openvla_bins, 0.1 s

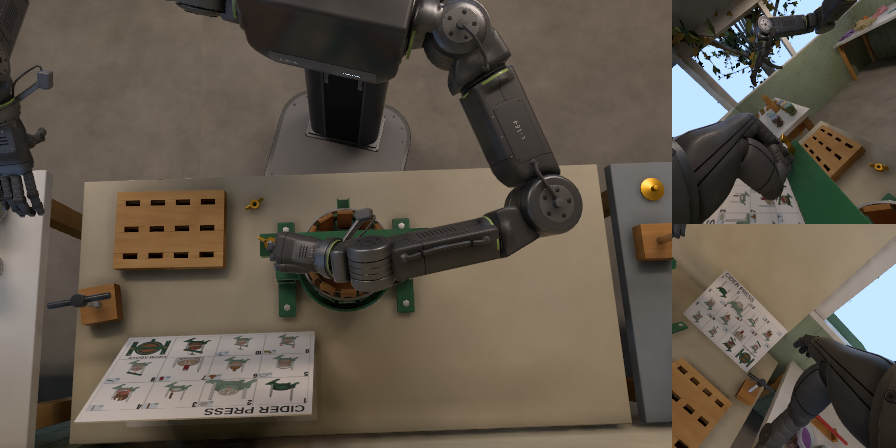R -483 -83 946, 1 31 95, 11 94 -31, 81, tips 13 -31 89, 18 110 90, 3 111 91, -10 111 88, -26 106 69. L -89 37 1000, -30 6 95, 94 21 28, 0, tips 18 -37 67, 14 -42 105, 5 -37 62, -8 -34 55, -19 -32 50. Base. Camera 2048, 0 -21 -98

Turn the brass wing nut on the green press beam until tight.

128 128 128 128 128 128 255 128 128 128 128 128 128 128 128 128 128 128 128 128 128 128 121 132 128 128 128 128 0 128 128 128 128 128 128 128 128 128 128 128 128 128 128 128 128 128 128
